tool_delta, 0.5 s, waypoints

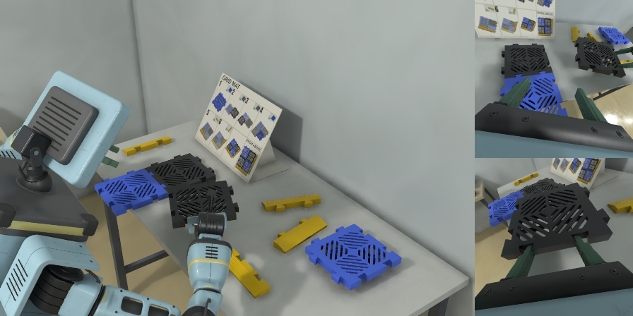R -128 1078 1437, -15 54 83, 98 -1 18, 78. L -442 992 1695, 81 57 12, 15 0 -99, 88. Base. Camera 1978, -1 51 86, 100 3 0

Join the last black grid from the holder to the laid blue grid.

R503409567531501480482 L500500500 B500500500
